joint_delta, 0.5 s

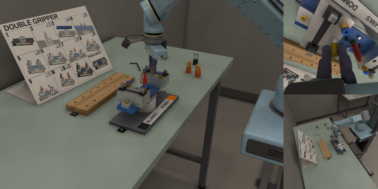R joints -52 50 -64 109 36 69 78, 534 81 140, 0 0 -100, -70 71 0, 12. Torso joints 576. Base. Camera 97 1002 549, 41 -79 -45, -88 -47 2

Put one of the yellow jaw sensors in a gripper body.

R507514514508527481491488 B500500500
